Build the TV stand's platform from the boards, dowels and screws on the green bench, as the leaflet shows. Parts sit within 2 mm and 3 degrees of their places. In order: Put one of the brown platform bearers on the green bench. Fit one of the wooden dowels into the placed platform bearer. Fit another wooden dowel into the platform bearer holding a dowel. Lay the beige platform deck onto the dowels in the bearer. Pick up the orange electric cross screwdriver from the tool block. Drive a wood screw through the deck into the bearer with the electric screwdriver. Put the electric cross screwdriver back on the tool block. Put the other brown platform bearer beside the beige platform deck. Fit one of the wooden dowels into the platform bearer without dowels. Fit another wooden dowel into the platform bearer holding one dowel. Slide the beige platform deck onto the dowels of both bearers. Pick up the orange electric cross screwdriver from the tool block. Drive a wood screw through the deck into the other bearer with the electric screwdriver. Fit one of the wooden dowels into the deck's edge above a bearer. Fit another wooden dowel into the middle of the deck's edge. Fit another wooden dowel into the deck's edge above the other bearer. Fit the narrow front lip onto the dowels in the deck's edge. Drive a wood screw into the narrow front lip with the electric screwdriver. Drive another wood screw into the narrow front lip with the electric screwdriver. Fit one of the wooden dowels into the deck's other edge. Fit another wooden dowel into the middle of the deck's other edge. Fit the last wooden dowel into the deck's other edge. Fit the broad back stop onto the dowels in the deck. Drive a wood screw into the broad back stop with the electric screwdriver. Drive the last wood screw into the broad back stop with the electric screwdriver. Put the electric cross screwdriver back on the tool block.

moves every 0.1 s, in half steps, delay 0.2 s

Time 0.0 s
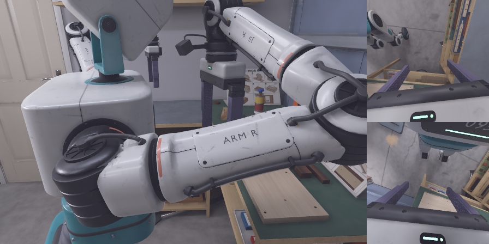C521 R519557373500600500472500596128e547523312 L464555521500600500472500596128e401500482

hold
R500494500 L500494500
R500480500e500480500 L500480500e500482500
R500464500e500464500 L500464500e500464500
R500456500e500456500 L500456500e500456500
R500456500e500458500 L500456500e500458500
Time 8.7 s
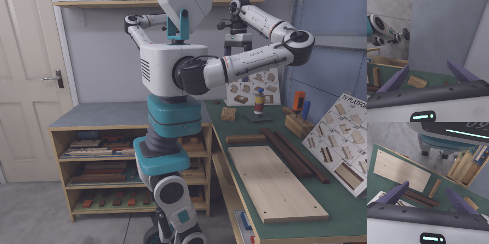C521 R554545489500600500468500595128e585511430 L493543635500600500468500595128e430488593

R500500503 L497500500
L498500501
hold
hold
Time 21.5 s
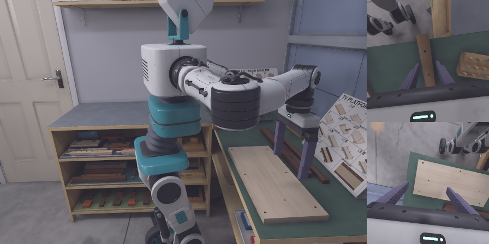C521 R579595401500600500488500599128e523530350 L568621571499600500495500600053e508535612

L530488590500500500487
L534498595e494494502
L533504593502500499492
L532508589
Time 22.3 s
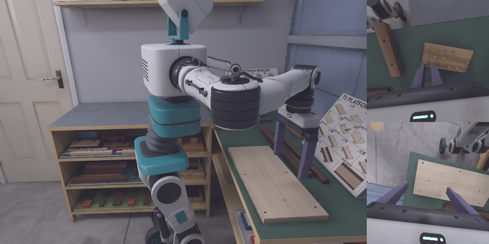C521 R579595401500600500488500599128e523530350 L580619607500600499495501600017e507534612

L502502506
hold
L500500500500500500500
hold
hold
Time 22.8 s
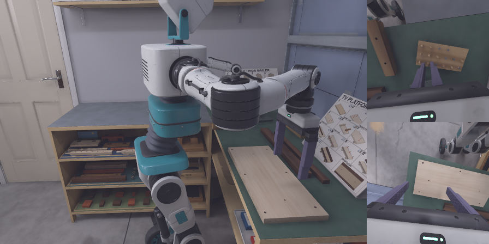C521 R579595401500600500488500599128e523530350 L581620610500600500495500600017e508535612

hold
L500512500
L500524500
L500528500
L500524500
L500514500
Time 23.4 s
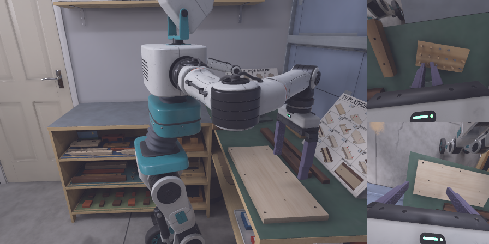C521 R579595401500600500488500599128e523530350 L581622611500600500495500600017e509536611

hold
hold
L500500500500500500483
hold
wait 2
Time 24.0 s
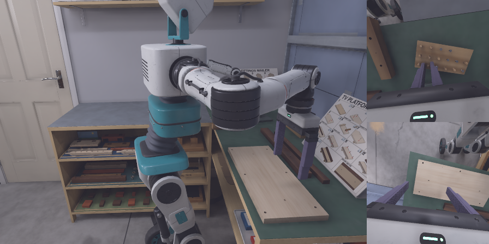C521 R579595401500600500488500599128e523530350 L581626610500600500495500600017e509538611

hold
hold
hold
hold
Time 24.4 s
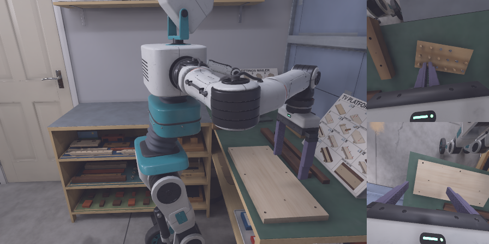C521 R579595401500600500488500599128e523530350 L581626610500600499495500600006e509538611

hold
L500498500
L500484500
L500470497
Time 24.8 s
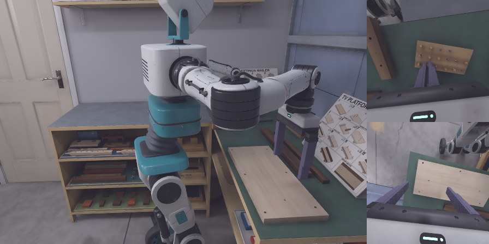C521 R579595401500600500488500599128e523530350 L581626610500600499495500600006e509538611

L500458484e495476504
L500454463e497472503
Re502502499 L495466433
L493482409
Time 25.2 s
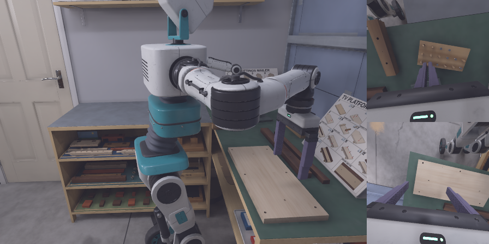C521 R579595401500600500488500599128e523530350 L581618608500600500495500600006e508535612

L494494397
L496500398e522492489
L495510402
L494514413
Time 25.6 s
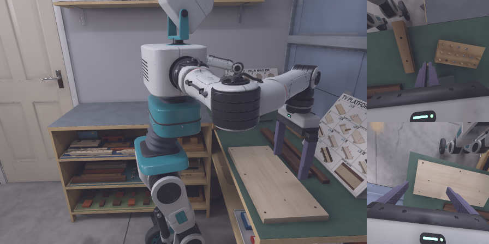C521 R579595401500600500488500599128e523530350 L580615588500600500495500600006e509533611

L496514434
L498510457
L499506480500500500500
L499502493
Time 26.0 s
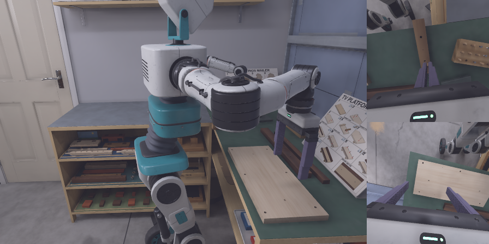C521 R579595401500600500488500599128e523530350 L579617572500600500495500600006e515533608

hold
hold
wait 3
L497512500
L494520500
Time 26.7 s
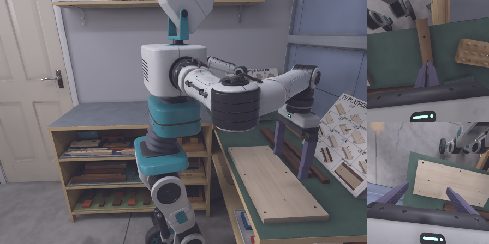C521 R579595401500600500488500599128e523530350 L579618570500600500495500600006e516533607

L493522501
L496516501
L500514500
L500512500
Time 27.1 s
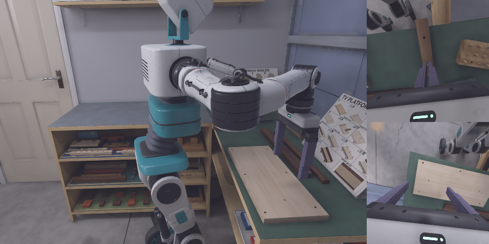C521 R579595401500600500488500599128e523530350 L578621570500600500495500600006e516535607

L500510500
L500508500
hold
hold
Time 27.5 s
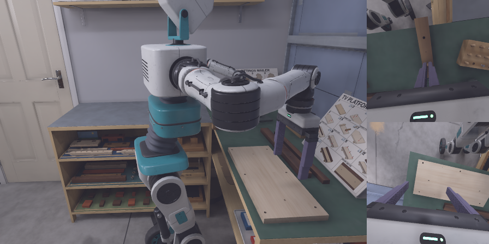C521 R579595401500600500488500599128e523530350 L578624570500600500495500600006e516536607

L500510500
L500516500
L500518500
L500520500
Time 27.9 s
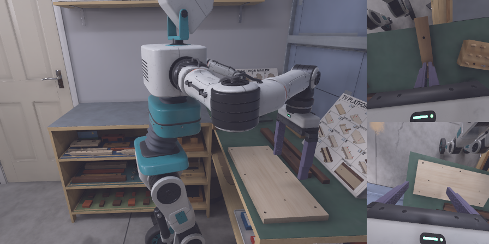C521 R579595401500600500488500599128e523530350 L578624570500600500495500600006e516536607

L500520500
hold
L500512500
L500506500500500500510
L500504500500500500508
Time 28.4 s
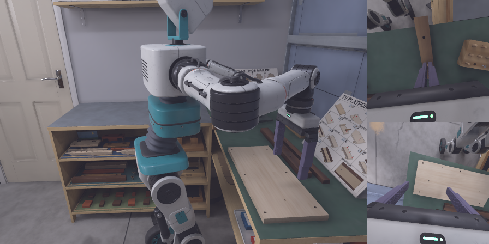C521 R579595401500600500488500599128e523530350 L578625570500600500495500600006e516537607

hold
hold
hold
hold
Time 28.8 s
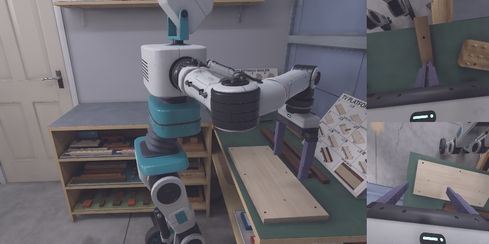C521 R579595401500600500488500599128e523530350 L578625570500600500495500600012e516537607

L500496500
L500486500
L500476500
L500480500
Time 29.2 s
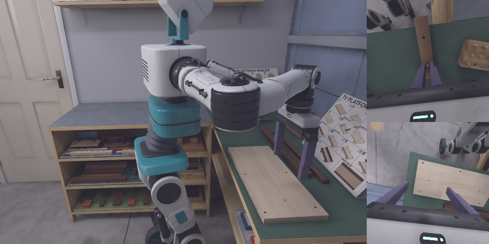C521 R579595401500600500488500599128e523530350 L578625570500600500495500600014e516537607

L500490500
hold
hold
L500500500500500500486
